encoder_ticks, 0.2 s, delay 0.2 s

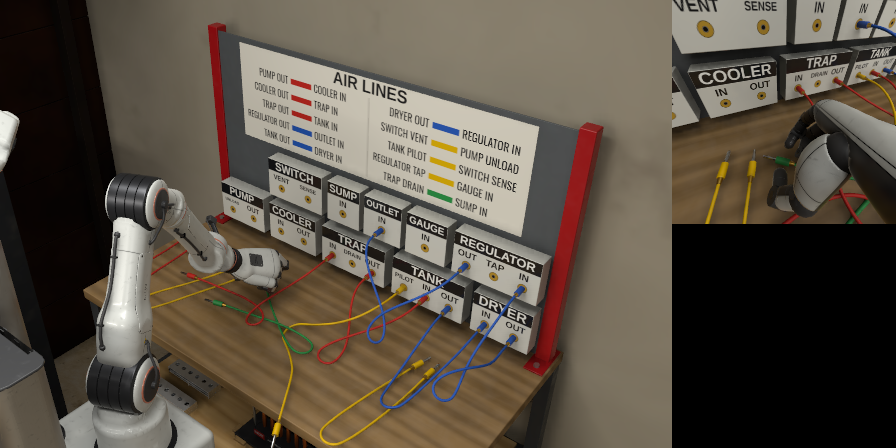R joints -25 20 123 78 -26 4, 662 217 38, 36 42 -84, 76 -65 0, 23, tips 23 36 155, 24 97 156, 9 62 105, -14 57 94, -30 55 85. Torso joints 439. Base. Camera -510 -989 1251, 66 53 -53, 62 -78 0
1769,2273,3447,2938,1758,2089,23,23,36,155,24,97,156,9,62,105,-14,57,94,-30,55,85,439,0,0,2048

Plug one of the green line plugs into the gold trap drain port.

1792,2319,3428,2837,1766,2165,12,24,44,155,25,90,157,9,62,105,-14,57,93,-30,55,85,439,0,0,2048
